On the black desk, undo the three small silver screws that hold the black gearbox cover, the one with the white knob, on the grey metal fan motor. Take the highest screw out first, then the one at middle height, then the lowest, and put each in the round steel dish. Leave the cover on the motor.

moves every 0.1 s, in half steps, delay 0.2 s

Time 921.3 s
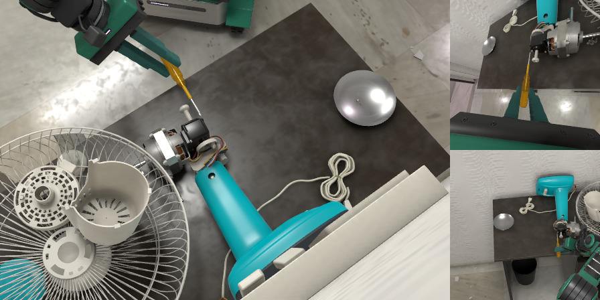C571 R470713368566575496430560461020e409613460

R500502502529502449500
R499500504529502449500
R499502504529502449500e457726488
R499500504529502449500e476716501
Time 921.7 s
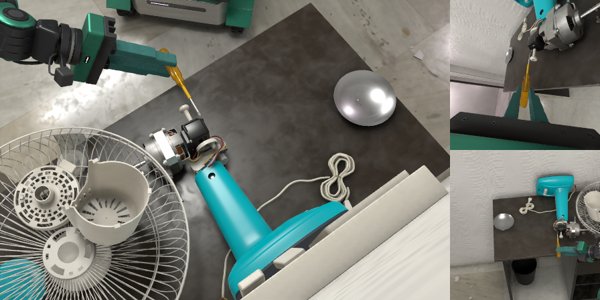C571 R470712368589545508458588477020e387647453

R501498504526502453500e501694504
R501498504524502459500e522666503
R501498504513502476500e531610496
R504498503
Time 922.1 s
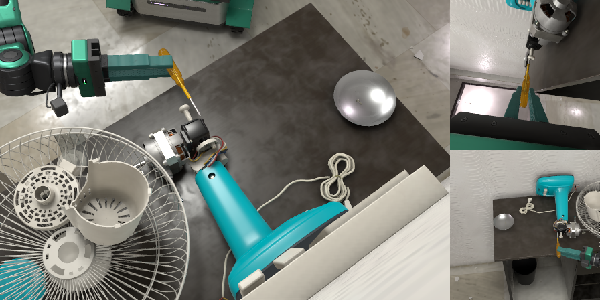C571 R470712368599509513491600497020e378684454

R506494501
R506496501
hold
hold
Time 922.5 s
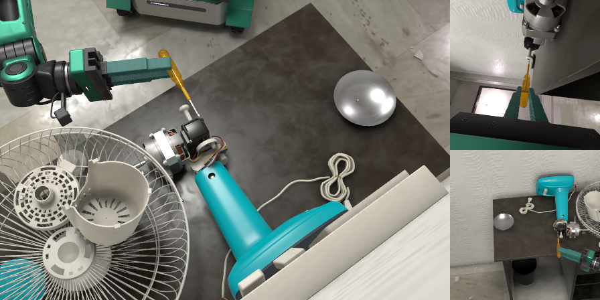C571 R470712367599498512502600504020e379694454

hold
R502496502
R500496502
R502496502500498500500
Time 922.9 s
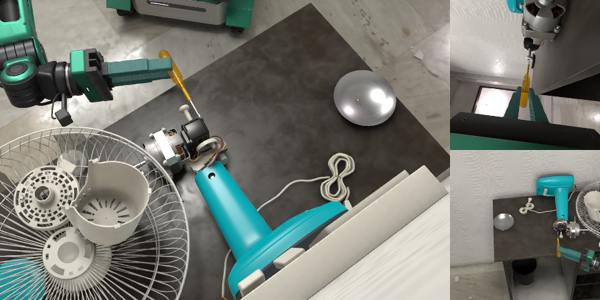C571 R470713367599498512502600504020e379694454

R502496500
R506496499
R506494499
hold
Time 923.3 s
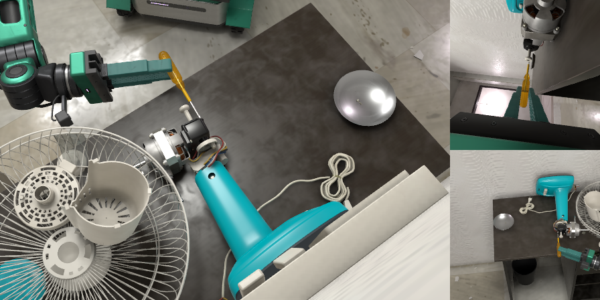C571 R470713367599498513502600504020e381695454

hold
hold
R508496501490500511500
R508498499482500526500
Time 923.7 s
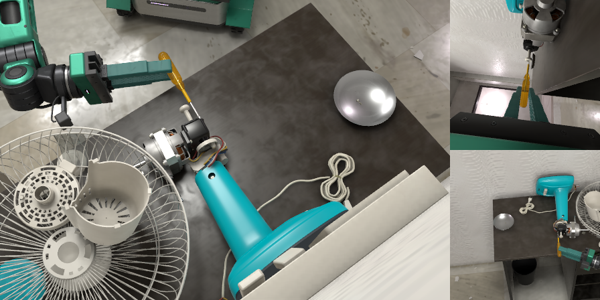C571 R470713366599498513501600504020e381695453

R508496499477500539500
R508496499471500549500
R506496499469500552500
R506496499469498552500
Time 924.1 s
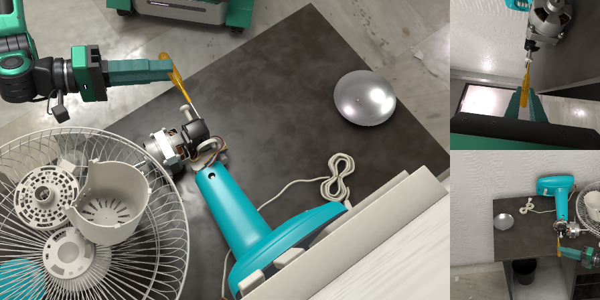C571 R470713366597519513482598492020e381671452

R506498497469498550500
R506498497469498550500e599366497
R504498497469498550500
R504496497469498552500
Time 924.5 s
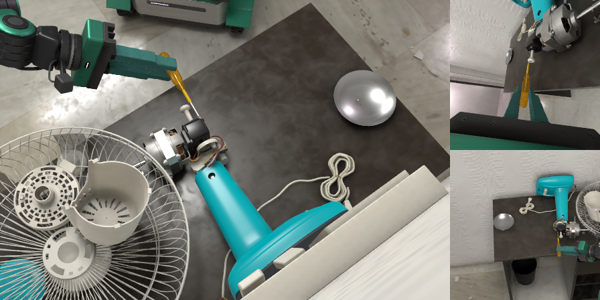C571 R470714366583555505448581472020e395633454

R504496497466498558500
R505496495464496562500
R503496494462496562500
R503496494462496560500
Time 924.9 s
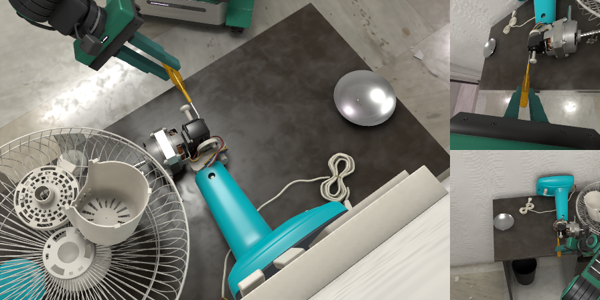C571 R470714366561579493426554459020e415610461

R503494494462496560500
R503494494462496562500
R503494494461494563500
R503494494463494564500
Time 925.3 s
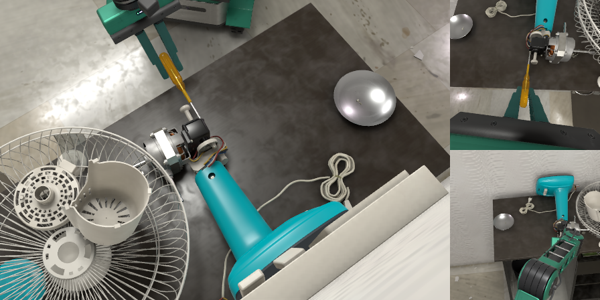C571 R470714366523593472413506451020e446591475

R501494494461494563500
R503494494461496563500
R503492494463496564500
R503492496463494564500
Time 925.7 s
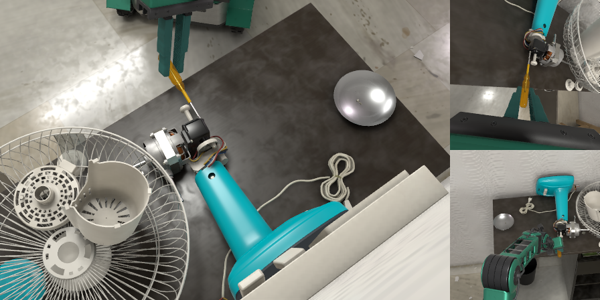C571 R469714366482584448423455455020e472589485

R503492496463494564500
R504492497463496564500
R504492497463496566500
R503492496466496560500
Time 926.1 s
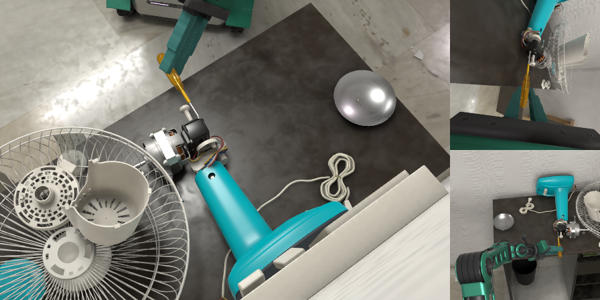C571 R469713365449547428458413473020e506610486

R504494497474496547500
R504494497482496532500
R504494497490496517500
hold
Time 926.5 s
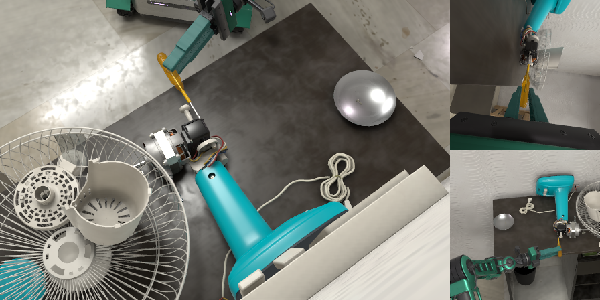C571 R468713365439510421493400493020e524637486

R504494497500498502500
hold
R504496497
R504496499
